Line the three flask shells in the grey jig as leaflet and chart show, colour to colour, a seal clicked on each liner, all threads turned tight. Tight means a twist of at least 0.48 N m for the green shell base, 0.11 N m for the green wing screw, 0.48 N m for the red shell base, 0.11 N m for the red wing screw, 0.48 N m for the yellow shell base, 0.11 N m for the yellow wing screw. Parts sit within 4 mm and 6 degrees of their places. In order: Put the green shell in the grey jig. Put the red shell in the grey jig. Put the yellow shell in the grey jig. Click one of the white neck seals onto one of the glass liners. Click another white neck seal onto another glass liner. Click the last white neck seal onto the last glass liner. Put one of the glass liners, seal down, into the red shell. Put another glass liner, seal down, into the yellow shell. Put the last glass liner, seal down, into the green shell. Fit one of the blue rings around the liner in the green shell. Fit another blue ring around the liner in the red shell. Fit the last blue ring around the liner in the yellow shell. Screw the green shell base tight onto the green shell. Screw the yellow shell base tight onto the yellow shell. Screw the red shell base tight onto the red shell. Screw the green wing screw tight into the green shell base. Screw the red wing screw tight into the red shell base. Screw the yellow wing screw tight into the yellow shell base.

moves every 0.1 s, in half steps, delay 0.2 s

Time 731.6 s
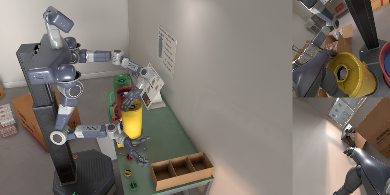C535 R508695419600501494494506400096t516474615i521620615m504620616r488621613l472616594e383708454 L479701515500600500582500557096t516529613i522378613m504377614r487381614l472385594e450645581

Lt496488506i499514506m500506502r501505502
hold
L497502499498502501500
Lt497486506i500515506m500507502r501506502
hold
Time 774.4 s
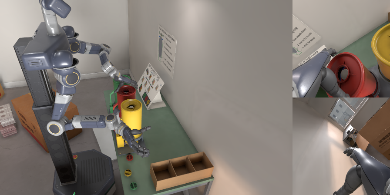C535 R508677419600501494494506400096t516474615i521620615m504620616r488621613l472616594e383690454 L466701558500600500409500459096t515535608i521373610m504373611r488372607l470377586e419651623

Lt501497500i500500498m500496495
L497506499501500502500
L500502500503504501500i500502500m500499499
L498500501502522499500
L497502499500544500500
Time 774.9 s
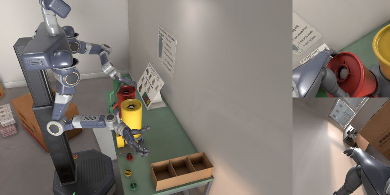C535 R507677419600501494494506400096t516474615i521620615m504620616r488621613l472616594e383690454 L466702558500600500409500458096t515533609i521376612m504374611r488379613l472384594e420651622

L496502500500566500500t499497503i500501501e458448555
L495502503500584500500
L495502503500592500500t498497502e453412554
L497502502500592500500t498497502i501504503m500501501r500501500l500499499
L497502502499580498500m500502501e494392517
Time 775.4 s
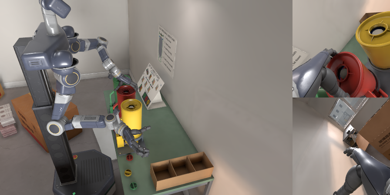C535 R507677419600501494494506400096t516474615i521620615m504620616r488621613l472616594e383690454 L466702557499600501401499512096t516532610i521376611m504374611r488379613l472384594e413641632

L497502502497566499500
L496502500498558501500t499497502i500505503m500501501r500501501
L498502501498548501500m500501501e538404466
L500500504499538498500
L500500504499532498500r500501501l499500500
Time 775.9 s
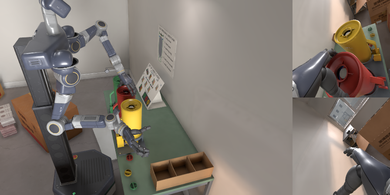C535 R507677419600501494494506400096t516474615i521620615m504620616r488621613l472616594e383690454 L465702558499600501429499570096t514532611i521376612m504375612r488379613l472385594e414611635

L498502501500530500500e479558524
L496502500500532500500
L498502504500538500500e472588524
L499502503500558500500t498497502i500506504m500501501r500502501l500499499
L498502501498580501500
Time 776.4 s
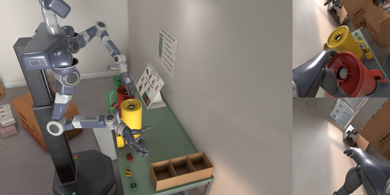C535 R507677419600501494494506400096t516474615i521620615m504620616r488621613l472616594e383690454 L465702558500600501453499588096t515532611i521376612m504376613r487380614l472386595e413613635

L498502501498590501500
L498502501500592500500e559534458
L498502501500594500500
L498502501500594500500e576504441
L498502501501594502500
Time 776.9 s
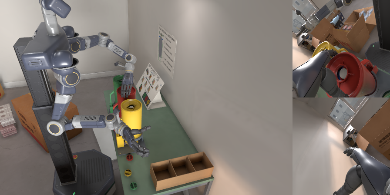C535 R508677419600501494494506400096t516474615i521620615m504620616r488621613l472616594e383690454 L466702558500600500526500597096t514532611i521377613m504376614r487381615l472386596e417631632

L499502503501592502500t498495503i502507504m500502501r501502501l500499499e569490433
L501502502500572500500
L500500500500548500500t496496502i502504502
L499502498500528500500
Lt493498501i501505502r503504501
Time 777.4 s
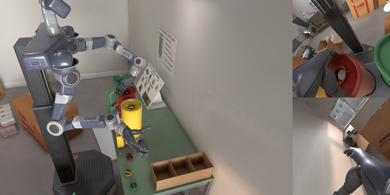C535 R507677419600501494494506400096t516474615i521620615m504620616r488621613l472616594e383690454 L466702559501600500584499554096t518530613i521379614m504377614r486381615l472387596e434631617

Lt492497501m501502501r504505502
Lt491496502i501506503m501503501
L498502497499508503500
L498502497499514503500t489495502i501507504
L498502497498520501500
L496502498498524501500t487494502i502508504m501504501r504506502
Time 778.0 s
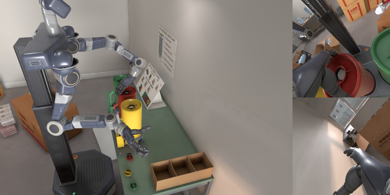C535 R507677419600501494494506400096t516474615i521620615m504620616r488621613l472616594e383690454 L466702559501600501588499548096t520529613i521379614m504377614r486380614l472387596e436630615

L496502498499524503500t486493503i502509504m501505502r505506502
L498502497499518503500
Lt485491504i502510505
hold
Lt483489504m501505502r506507502
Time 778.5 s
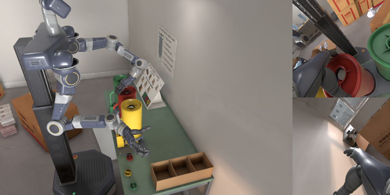C535 R507677419600501494494506400096t516474615i521620615m504620616r488621613l472616594e383690454 L466702559501600501592499538096t521529614i521379614m505378615r486381614l472387596e437630613

hold
Rt500501501i499498502m500493502r500499500 Lt482488505i502511505m501506502r507507503
Rt501505504i497494505m500463501r499481504l500493505
Rt502510506i495489507m501434482r500438494l503460513 Lt481486505i501513505m501507502r507508503
Rt500512507i495488507m502436462r502425467l506431495 Lt482485505r507510503
Rt500510505m502461462r502444452l506434463
Rm501487477r502479464l503464455 L498504497t482483505i501512505m501507502r504510504
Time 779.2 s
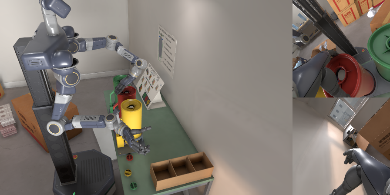C535 R507677419600501494494506400095t517480619i517612621m505568610r487578615l474591607e383690454 L466702559501600501592499538096t518529614i522380615m505378615r488380614l472387596e437630613

Rt499502501r501497482l501492473
Rm500499494l500500490 L498504497497510502500t481482506i501513506r504511504
R499502498500498500500t499504501i500496501r500500495l501500496 Lt481482506i501514506m501508503r504512504e509498488
R503516493496488505500t500513501i500488501 L498504497499504503500
R503536486488474512500t500513502i500488501 L497504495499498503500t492487506i501511505m501507502r503510504
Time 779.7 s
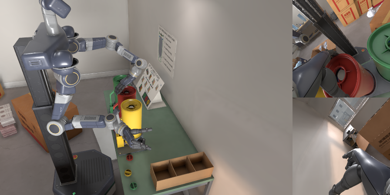C535 R507677419600501495495506400072t515487623i515604624m506544576r490540568l478539562e383690454 L466702559501600501593499538096t516528614i522380615m506378615r490380614l472387596e437630613

R498556485479460519500t500512501i500491500 Lt497496502i500503502m500502501r501503502l500499500
R492572491474454523500i500491499 Lt503501499i499499499m499499499r499500500
R484576505472464524500t500504498i500490499 Lt502503498i499498498m499498498r499498499l500498498
R481576518470478525500t500507499i500490500 Lt500504497i499497497m499497497r499498497l500497498
R483572531466488525500t500510499i500488500 Lt499503497i499496497m499496496r500496497l500497498
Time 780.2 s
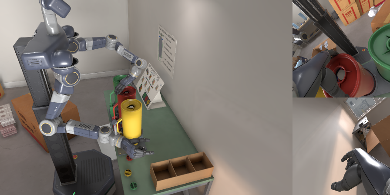C535 R507692418596517523525491404047t515503625i515587626m506543574r490540566l479539560e377686449 L466702559501600501592499539096t517530613i523378614m507377614r490378613l472386595e437630613

R489574539462494525500t500511500i500488500e491498496 Lt498504495i499494495m499495496r499493493l498492491
R494576541458496527500t500511500i500488500e502504503 L497500499498500501500t498503496i499496497m499497497r498494494l498492492
R499574533457494530500t500510500i500488500e510508506 Lt497502496i499498498m499499499r498497496
R502574522456486528500t500509500i500495500e516506495 L497486499500502500500t498501497i499498498m499498498r499498498l499497496
R502580511457476526500t500510500i500495500e519498465 L498458501500508500500t500501499m499498499
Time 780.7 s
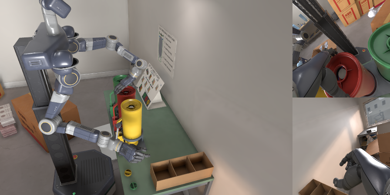C535 R504713427585549519539467414024t515517624i516569625m506543574r490540566l479539560e374686452 L466702559500600500592500539096t515536607i522372609m505371609r489371606l470377586e437630613

R498582501457466526500t500510500 L500440507499508498500
R494580494459458525500t500506498i501489497l500501499e512484446 L498440520499498498500t501500501e489466521
R489572490463454524500t500501500i500499500e543442365 L498450543499488498500l500499500e475468536
R479582489460446531500t501506498i501494498e539446381 L501462576498480497500e458478551
R479572485457442530500t502519494i503484493m500500497r500500498l500500498e587402346 L502470597495476496500l500500501e444484559
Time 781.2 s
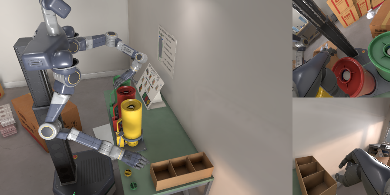C535 R504734428567572517566451443006t515530623i516558624m506543574r490540566l479539560e379684441 L466690562501600500593499537096t515536606i521370607m504369608r488369605l469375583e436624615

R468574489460442535500t500500501i500501500m500500501r501500500l500499500e605390356 L501472607496474493500l500500501e437484558
R467562484464446533500t500507498i500494498m500500499r500500499l500500499e610402399 L499474608499472494500r499500500e436486552
R464562494470450532500t499493503i498511504m500500502r500500501l501500501e608426443 L498478606499472494500e438488544
R461568493473452533500 L497480597499476494500e446486534
R463582492475454531500r500500501 L496486575500480496500
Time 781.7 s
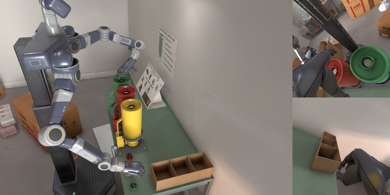C535 R495755426534593514594466500000t516538622i517553622m506543573r490540565l478539558e399662407 L467682588507600498581496559096t515536606i521370607m504369608r488369605l469375584e421619630

R473582493479462527500e601500521 L495490547501488497500
R486570497487474517500e563526532 L496496521501494497500
R493550500494486510500e532530530 L498498504
R494522501e512516516
R496504500498500501500
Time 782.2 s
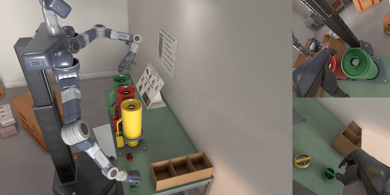C535 R488775424508600504592491537005t515532624i516562626m506543574r490540566l479539559e426657407 L467680603511599498572494569096t515536606i521370607m504369608r487369605l469375584e411617636

hold
hold
hold
R509498507493508492500
R519498512485518483500
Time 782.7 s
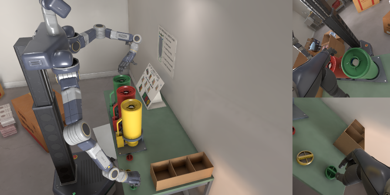C535 R487777424507600503592493538006t515532624i516562626m506543574r490540566l479539559e427659409 L467679603511599498572494569096t515536606i521370607m504369608r487369605l469375584e411617636

R524496516483524482500
R529494513481526488500
R532490511482526501500
R528490509487524517500
R518488499496518533500e506540552
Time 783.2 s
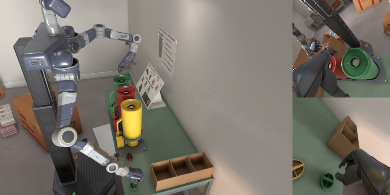C535 R494776426516598487597487521006t515532624i516562626m506543574r490540566l479539559e408673416 L467679603511599498572494569096t515536606i521370607m504369608r487369605l469375584e411617636

R507486491506512538500e542498496
R499488491513504530500e547472462
R492494491516498519500
R485498490516494507500
R481500488514492496500
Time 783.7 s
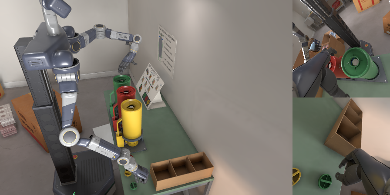C535 R496774426488599489598514511006t515532624i516562626m506543574r490540566l479539559e410679423 L468680603511599498572494569096t515536606i521370607m504369608r487369605l469375584e411617636

R478504490513490490500
R475506494509490488500
R474508499507490484500
R473508498504492484500
R471508499503492482500
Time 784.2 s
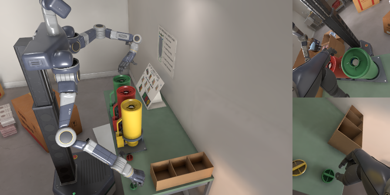C535 R491775424493600500598507521006t515532624i516562626m506543574r490540566l479539559e407677420 L467679603511599498572494569096t515536606i521370607m504369608r487369605l469375584e411617636

R477506500501492483500
R487504501500494488500
hold
R497500499500500500500
hold
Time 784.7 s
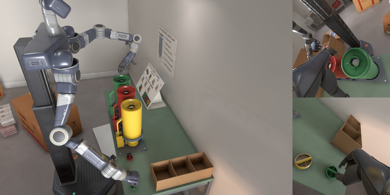C535 R486776424507600502596493526006t515532624i516562626m506543574r490540566l479539559e397684429 L467679603511599498572494569096t515536606i521370607m504369608r487369605l469375584e411617636

hold
R499514498
R499528498500498500500
R500534500
R500530500
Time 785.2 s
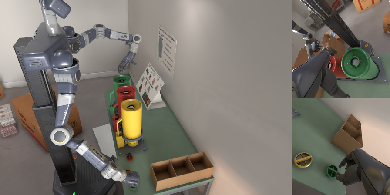C535 R486779423507600502596493526006t515532624i516562626m506543574r490540566l479539559e398684430 L467679603511599498572494569096t515536606i521370607m504369608r487369605l469375584e411617636

R498518501
hold
hold
Rt500505500i500496500
Ri500495500
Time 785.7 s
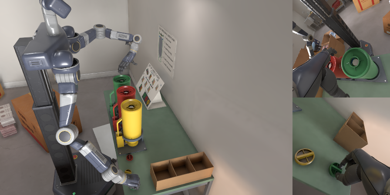C535 R486784423506600502596493527005t515532624i516562626m506543574r490540566l479539559e403686433 L467679603511599498572494569096t515536606i521370607m504369608r487369605l469375584e411617636

Rt500505500i501494500
Rt500505500i500499500
Rt500505500
Rt500505500
Rt500501499i501496499
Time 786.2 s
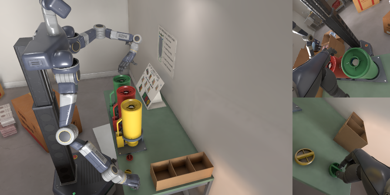C535 R486784423506600502596493527000t515538625i516558626m506543574r490540566l479539559e403686433 L467679603511599498572494569096t515536606i521370607m504369608r487369605l469375584e411617636

Rt500504498i501491498m500500499r500500499l500500499
Rt501508497i502487496m500500497r500500497l500500497
Rt501511496i502488496
Rt501512496m500500497r500500497
Rm500500497r500500497l501501498
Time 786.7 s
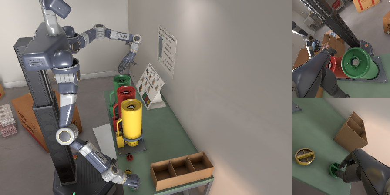C535 R486784423506600502596493527000t515539624i516555626m506543573r490540564l479539557e403686433 L467679603511599498572494569096t515536606i521370607m504369608r487369605l469375584e411617636

Rm500500497l501501498
Rm500500497r500500497l501501498
Rm500500497r500500497l500500498
R498494501t502514495i502487495m500500497l500500498
R497468499502498496500t502516494i502485494m500500497r500501498l500500498
R496440498503494493500m500500497r500501498l500501498
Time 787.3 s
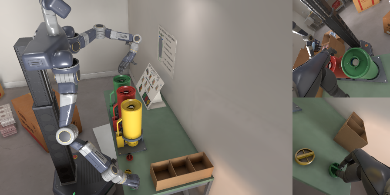C535 R486784424506600502596493527000t515540624i517555626m506544567r490540559l479540554e403686433 L467679603511599498572494569096t515536606i521370607m504369608r487369605l469375584e411617636

R484430500505490492500e451480476
R475436505506490494500m500501498r500501499e451480480
R481462504503494498500
R492488502
R498498501r499501499l500501500
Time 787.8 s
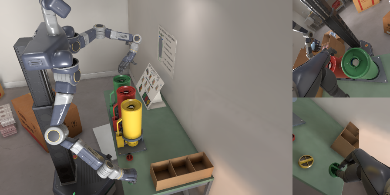C535 R483769424511599505594487533000t515540624i516555625m506544564r490541557l478541551e392682429 L467679603511599498572494569096t515536606i521370607m504369608r487369605l469375584e411617636

hold
B500500501
B498500509
B494501523
B490502539
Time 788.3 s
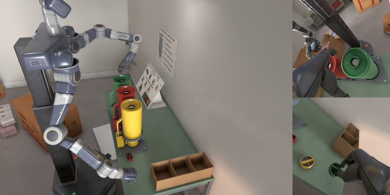C535 R483769424511599506593488533000t515540624i516555625m506545563r490542556l478542551e391682429 L467680603511599498572494569096t515536606i521370607m504369608r487369605l469375584e411617636

B487503552
B485503561
B483503567
B483503569
B484503566
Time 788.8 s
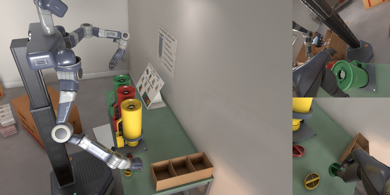C535 R491769445510599508586488550000t515540624i516555625m506545563r490542556l478542551e398682432 L443679618511599500559494581096t515536606i521370607m504369608r487369605l469375584e386617641

B486502558
B488502547
B492502533
B496501517
hold
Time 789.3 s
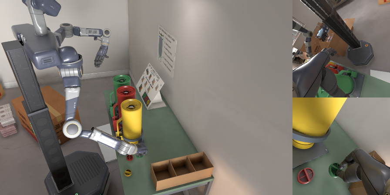C535 R495769472508599510573488567000t515540624i516555625m506545563r490542556l478542551e408682439 L411679630511599502540494592096t515536606i521370607m504369608r487369605l469375584e348617639

hold
hold
hold
hold
R470484501502490499500
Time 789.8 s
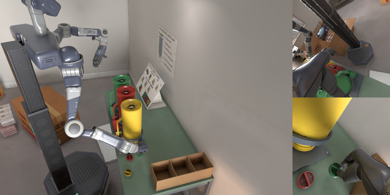C535 R496769474508599510572488568000t515540624i516555625m506545563r490542556l478542551e409682440 L409680630510599502538494592096t515536606i521370607m504369608r487369605l469375584e344617638

R442468504503480498500
R418454507503472498500
R400446513503468498500e428468469
R392442522501466497500e428460466
R393442531499466498500e432454468
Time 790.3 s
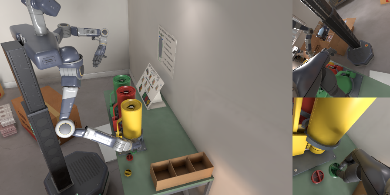C535 R482761475508599513560485578000t515540624i516555625m506545563r490542556l478542551e400680438 L408679630510599503538494592096t515536606i521370607m504369608r487369605l469375584e343617638

R395444539496468498500e442450469
R400444548496470498500e449446470
R407442558496472498500e464450470
R414442567495472499500
R427442576496472498500
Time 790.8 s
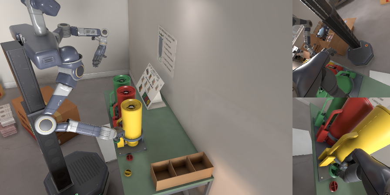C535 R455746486508599512535486593000t515540624i516555625m506545563r490542556l478542551e382667429 L408679630510599502538494592096t515536606i521370607m504369608r487369605l469375584e344617638

R441442584498474497500
R455444592498474497500
R464444600499472498500
R471444604501472497500
R478444604501472497500
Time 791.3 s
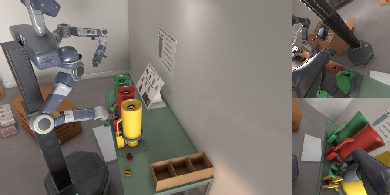C535 R438730509508599510510489599000t515540624i516555625m506545563r490542556l478542551e381661425 L408679630511599503538494592096t515536606i521370607m504369608r487369605l469375584e344617638

R484442605499472498500
R488440605499472498500
R491438603501472497500
R498438602501472497500
R504440596502474499500
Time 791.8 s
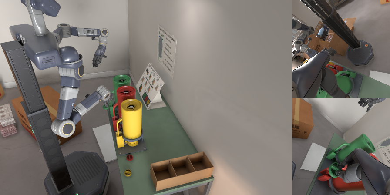C535 R434714538508599512483490598000t515540624i516555625m506545563r490542556l478542551e396682441 L408679630511599503538494592096t515536606i521370607m504369608r487369605l469375584e344617638

R505442590502474499500
R509442590502474499500
R518438592501470497500e518486687
R529434592500468496500e536464674
R539432593500468496500
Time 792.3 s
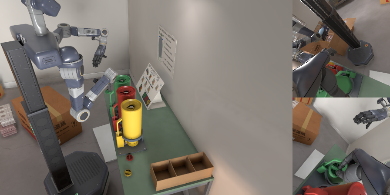C535 R435699565505599514458489590000t515540624i516555625m506545563r490542556l478542551e402695487 L408679631511599503538494592096t515536606i521370607m504369608r487369605l469375584e343617638

R543438595500466496500
R548448597500462493500
R548464588500462493500
R544484574502464492500
R536508553505470492500 L500498496
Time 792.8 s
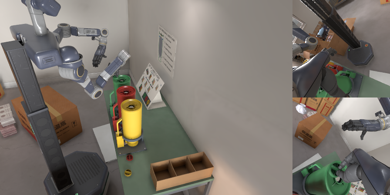C535 R447683591505599514430494571000t515540624i516555625m506545563r490542556l478542551e416680527 L408680631511599502538494592096t515536606i521370607m504369608r487369605l469375584e343617638

R525532534508478490500
R512532516508486493500
R502516503505494497500
hold
hold
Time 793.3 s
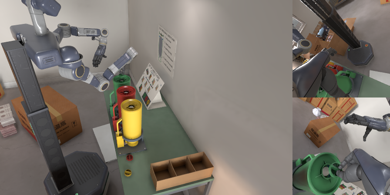C535 R455688603508598518416497554000t515540624i516555625m506545563r490542556l478542551e427670534 L408680631511599502538494592096t515536606i521370607m504369608r487369605l469375584e343617638

hold
hold
Rt504516494r500501500
R500498496
hold
R500498496
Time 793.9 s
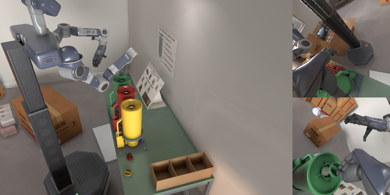C535 R455688603508598519416497554000t515540624i516555625m506545563r490542556l478542551e426671534 L408680631511599502538494592096t515536606i521370607m504369608r487369605l469375584e343617638

hold
hold
R504516495505500504500
R508532493511498507500
R506530494
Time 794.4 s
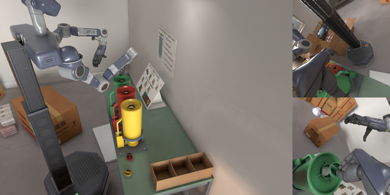C535 R455688603508598520416496554000t516540624i516555625m506545563r490543556l478542551e426671534 L408680631511599502538494592096t515536606i521370607m504369608r487369605l469375584e343617638

R502520496t502515494
R497510495
R495504491
R494500490
R495498491499500503500
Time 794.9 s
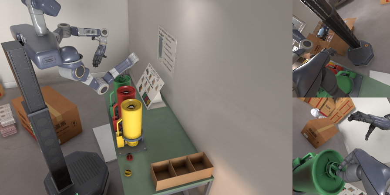C535 R455694602505597524416491553000t516540624i516555625m506545563r490543556l478542551e426674531 L408680631511599502538494592096t515536606i521370607m504369608r487369605l469375584e343617638

R500500496492500507500
R502506499485500509500
R504508502481500511500
R504508502481500511500
R504508502486500508500
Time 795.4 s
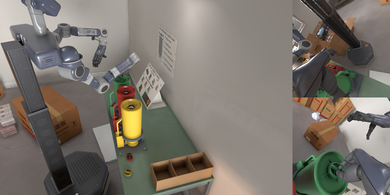C535 R455696601500599517416491554000t516540624i516555625m506545563r490543556l478542551e427672532 L408680631511599502538494592096t515536606i521370607m504369608r487369605l469375584e343617638

R500510500492500507500
R501506497
R500506496498500501500
hold
hold
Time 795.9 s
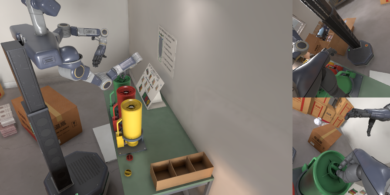C535 R455697602493599508417490555000t516541624i516556626m506545563r490543556l478542551e431667535 L408679630511599503538494592096t515536606i521370607m504369608r487369605l469375584e343617638

R501506495500546500500e460534484
R504506491500590500500t503522491i505477490
R503506486500610500500t503526488i505473486
R502506487500616500500t504526488
R502506487500616500500e417552442
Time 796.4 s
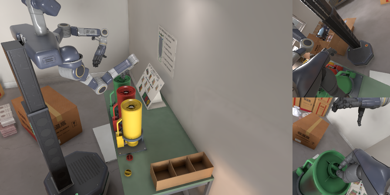C535 R456697601497600509447491584000t516541624i516555626m506545563r490543556l478542551e423674532 L408680631511599502538494592096t515536606i521370607m504369608r487369605l469375584e343617638

R499506487501614497500i505473486e425538449
R497506488501612497500e438524458
R497506488499608498500
R496506489499610498500
R495506491499612498500
